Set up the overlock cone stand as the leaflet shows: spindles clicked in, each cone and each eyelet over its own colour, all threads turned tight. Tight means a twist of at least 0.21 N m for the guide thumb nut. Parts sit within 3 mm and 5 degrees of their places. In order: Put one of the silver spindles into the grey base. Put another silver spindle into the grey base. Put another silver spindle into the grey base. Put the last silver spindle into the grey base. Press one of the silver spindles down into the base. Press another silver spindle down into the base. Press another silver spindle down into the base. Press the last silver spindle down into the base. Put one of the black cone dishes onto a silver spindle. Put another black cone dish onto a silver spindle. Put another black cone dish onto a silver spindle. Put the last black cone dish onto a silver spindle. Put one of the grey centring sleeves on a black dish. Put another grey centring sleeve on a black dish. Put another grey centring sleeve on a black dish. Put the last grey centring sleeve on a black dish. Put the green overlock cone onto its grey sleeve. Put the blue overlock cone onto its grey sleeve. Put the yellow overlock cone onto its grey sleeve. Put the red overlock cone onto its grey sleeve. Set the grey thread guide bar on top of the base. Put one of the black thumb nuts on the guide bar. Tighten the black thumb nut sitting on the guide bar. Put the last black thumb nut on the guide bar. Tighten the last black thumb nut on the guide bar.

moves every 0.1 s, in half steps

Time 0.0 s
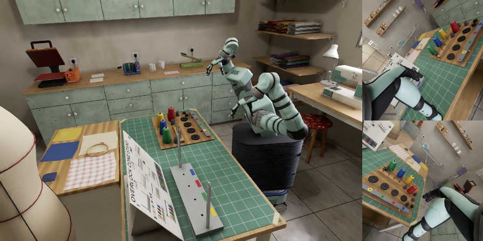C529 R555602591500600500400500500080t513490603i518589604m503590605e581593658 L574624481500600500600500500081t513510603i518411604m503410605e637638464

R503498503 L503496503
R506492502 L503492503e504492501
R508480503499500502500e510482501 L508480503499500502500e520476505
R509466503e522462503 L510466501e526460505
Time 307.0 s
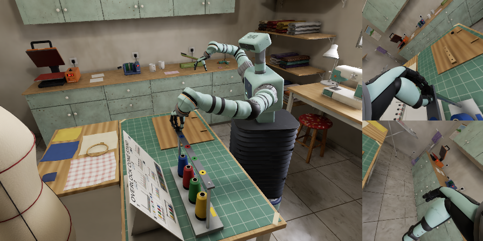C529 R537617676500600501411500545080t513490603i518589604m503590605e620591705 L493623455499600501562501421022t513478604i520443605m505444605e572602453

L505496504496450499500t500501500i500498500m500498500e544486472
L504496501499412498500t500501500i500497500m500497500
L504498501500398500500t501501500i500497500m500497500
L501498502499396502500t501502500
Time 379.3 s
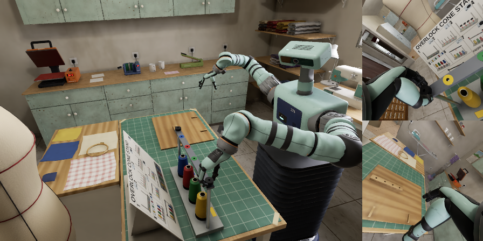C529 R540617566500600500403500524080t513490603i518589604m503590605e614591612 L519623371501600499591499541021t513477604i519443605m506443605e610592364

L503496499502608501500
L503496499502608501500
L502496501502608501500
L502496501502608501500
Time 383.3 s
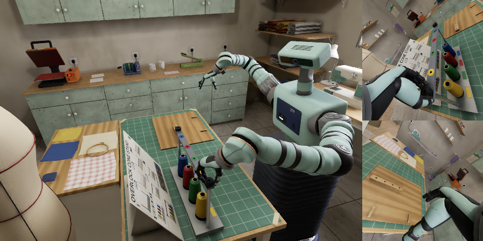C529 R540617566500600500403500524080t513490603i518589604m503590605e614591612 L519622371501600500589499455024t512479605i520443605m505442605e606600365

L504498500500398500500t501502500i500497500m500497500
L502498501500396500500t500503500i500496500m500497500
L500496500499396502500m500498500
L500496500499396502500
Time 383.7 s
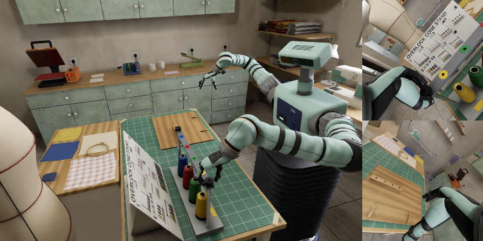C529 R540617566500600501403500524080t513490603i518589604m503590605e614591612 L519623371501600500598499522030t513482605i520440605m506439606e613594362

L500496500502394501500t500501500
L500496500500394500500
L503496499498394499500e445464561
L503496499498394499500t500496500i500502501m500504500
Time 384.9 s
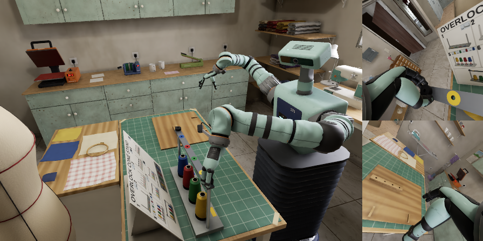C529 R540617566500600500403500524080t513490603i518589604m503590605e614591612 L519623371500600500550500587022t514478604i520443605m506443605e601586374

L502496501502610501500t498494499i500503499m500504499
L502496501502608501500t498493499i499504499
L503496499500610500500t498492498m500505499
L504496500500610500500t499491497i499504499
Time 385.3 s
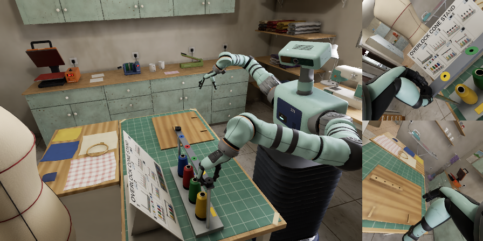C529 R540617566500600500403500524080t513490603i518589604m503590605e614591612 L519623371501600499595499532021t512477604i520444605m506443605e612594363

L504496500502608501500m500505498
L503496499502608501500t500492498
L503496499502608501500
L502496501502600501500t499493499i500503500m500504499
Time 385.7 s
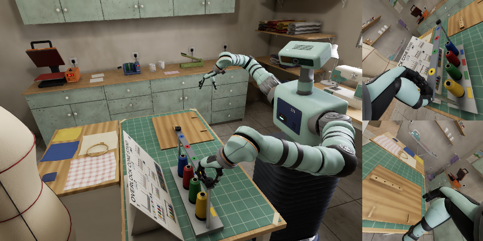C529 R540617566500600501403500524080t513490603i518589604m503590605e614591612 L519623371500600500583500444021t513477604i520444605m506443605e607600364

L502496504502556501500t499498500i500501500m500501500
L502496504500502500500t499500500i500499500m500499500
L503496502498448499500t500500499i500498500m500498500e534490473
L503496499500412500500t500501499i500497500m500497500
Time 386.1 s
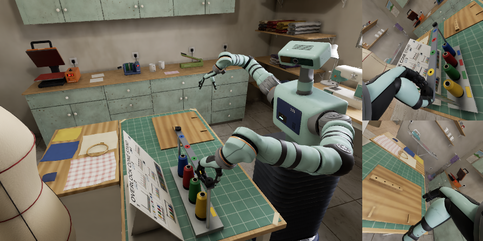C529 R540617566500600501403500524080t513490603i518589604m503590605e614591612 L519622371501600499589499455024t512479604i520443605m506442605e606600365

L504496500502398501500t500502500i500497500m500497500
L502498501500396500500t500502500i500497500m500497500
L500498500500396500500
L500498500502394501500t501501500
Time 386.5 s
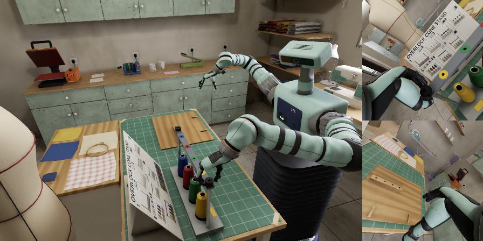C529 R540617566500600501403500524080t513490603i518589604m503590605e614591612 L519623371501600500595499531029t512481604i520440605m506439605e613594362

L500496500502394501500t501502500i500499500
L502496501500394500500i500499500
L503496499498394499500e442466561
L503496499498394499500t500498500i500502500m500503500
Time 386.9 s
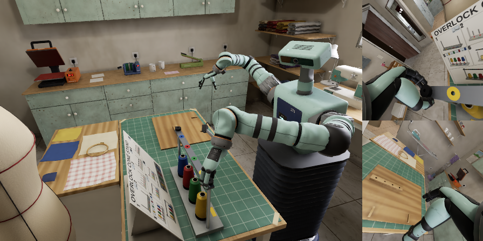C529 R540617566500600501403500524080t513490603i518589604m503590605e614591612 L519623371500600501543499590031t513482604i520439605m506438605e604587371

L503494499498394499500t500496500i500505500m500505500
L502494501498402499500m500505500
L503494502498440499500t500497500i500505500m500505500
Lt501498500i500500499m500501500
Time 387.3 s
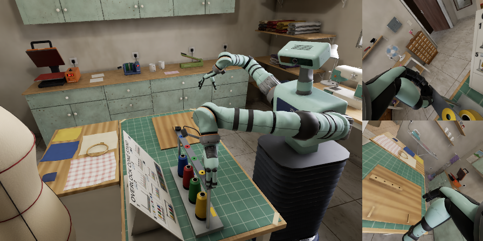C529 R540617566500600500403500524080t513490603i518589604m503590605e614591612 L518622371500600500487500599023t512479604i520444605m506443606e591584386

Lt501495499i500501499m499502498
L505498498500500500500t501491498i499503499m499504498
L504498500500508500500
L503498499500546500500t500491498i499504499m500504499
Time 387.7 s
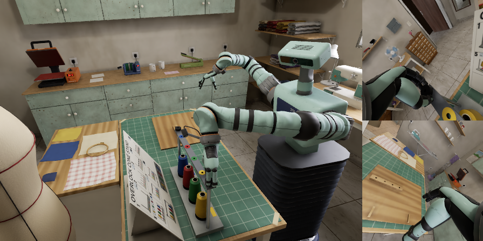C529 R540617566500600500403500524080t513490603i518589604m503590605e614591612 L519622371500600500490500599021t513478604i520444605m505444605e591584386

L503498499500586500500t500493498
L505498498502604501500i500505499
L503498499503608499500t500492498m500505498
L502498501500608500500t499492498
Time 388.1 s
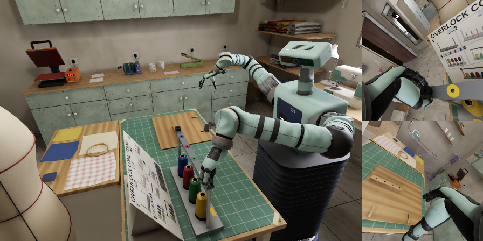C529 R540617566500600500403500524080t513490603i518589604m503590605e614591612 L519623371501600500567500574021t513477604i520444605m505444605e604588370

L503498502500608500500m500505499
L503498502502608501500
L503498502503608499500
L504496500501608498500
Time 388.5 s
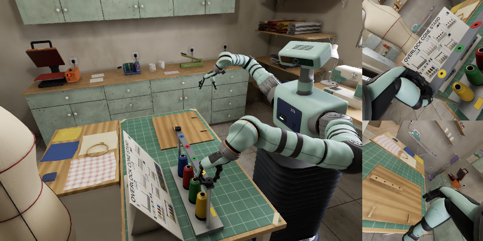C529 R540617565500600501403500524080t513490603i518589604m503590605e614591612 L519623371501600500600499502021t512477604i520444605m505443605e613595362

L502496501502608501500
L502498501502608501500
L503498502499600502500t500494499i499503500m500503499
L503498502499556502500t500498500i500501500m500501500
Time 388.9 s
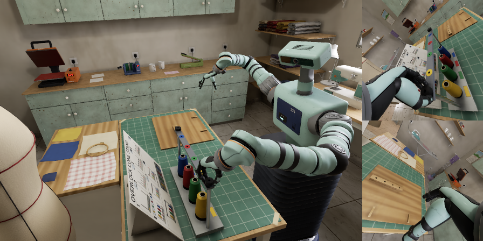C529 R540617566500600501403500524080t513490603i518589604m503590605e614591612 L519623371499600501575501434021t513478604i520445605m505444605e604601367

L503498502500502500500t500500499i500499500m500499500e501494503
L503496502499448497500t500500499i500498500m500498500
L504496500498412499500t500501500i500497500m500497500
L504498500498398499500t500502500i500497500m500497500
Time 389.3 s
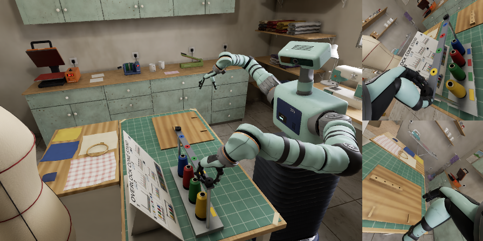C529 R540617566500600500403500524080t513490603i518589604m503590605e614591612 L519622371500600500593500463025t512479603i520443605m505442605e610598363

L502498501500396500500i500497500m500497500
L499498502501396503500t500501500
L500498500499394502500t500501500
L500496500500394500500t500501501i500499500
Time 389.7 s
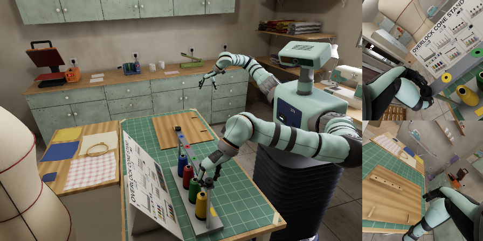C529 R540617566500600501403500524080t513490603i518589604m503590605e614591612 L519623371500600500591500541029t512481604i520440605m505439605e612592363

L501494498500394500500t500502501i500499500
L503496499500394500500i500499500
L503496499500394500500t501498500i500502500m500503500
L503496499498394499500t501494500i500504500m500505500
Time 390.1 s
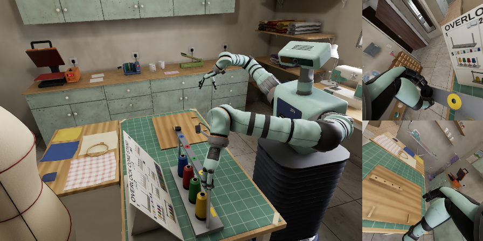C529 R540617566500600501403500524080t513490603i518589604m503590605e614591612 L519623371500600501533499594031t512483605i520440605m505439605e600586375

L503496502498402499500i500504500m500505500
L503494502498440499500t500498500i500504500m500504500
L503496499500486500500t501497499i499500500m500501499
L504498500500542500500t501494498i499502499m500503498
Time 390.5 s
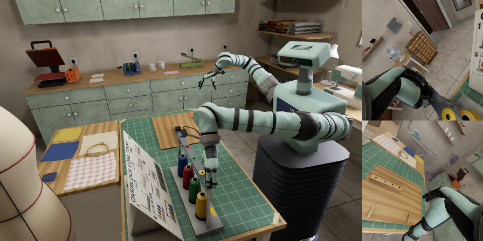C529 R540617566500600500403500524080t513490603i518589604m503590605e614591612 L518623371500600500494500600023t513478604i520443605m505443605e591584386

L505498498501588498500t501490498i499503499m500504498e552504428
L505498498500606500500
L504498500502608501500t499491498i500504499m500505499
L503496499502608501500i500505499
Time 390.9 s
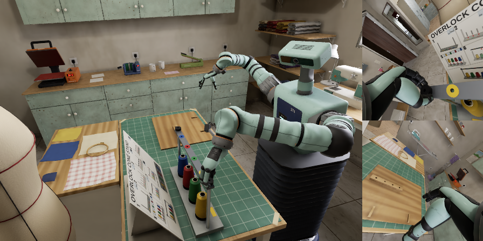C529 R540617566500600500403500524080t513490603i518589604m503590605e614591612 L519623371500600500566500575021t514476604i520443605m505443605e605587370

L503496499500608500500t498492498m500506498
L502498501500608500500
L502496501502610501500
L503496499502610501500
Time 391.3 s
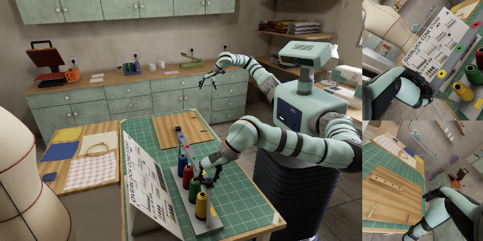C529 R540617566500600500403500524080t513490603i518589604m503590605e614591612 L519623371500600500600500502020t513477604i520444605m505443605e613595362

L503496499502606501500
L502496501500608500500
L503496502500600500500t500493499i500503500m500504499
L503496502502556501500t500498500i500501500m500501500
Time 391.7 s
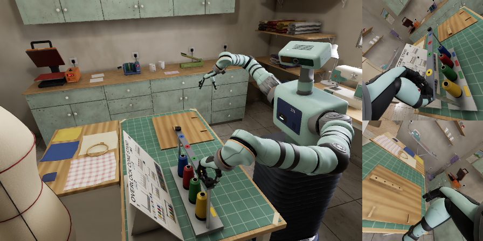C529 R540617566500600501403500524080t513490603i518589604m503590605e614591612 L519623371500600500578500438021t513477604i520444605m505444605e604600367

L502498504500502500500t500501500i500499500m500499500
L503496502498450499500i500498500m500498500
L504496500498412499500t500501500i500497500m500497500e557480464
L504498500500398500500t500501500i500497500m500497500
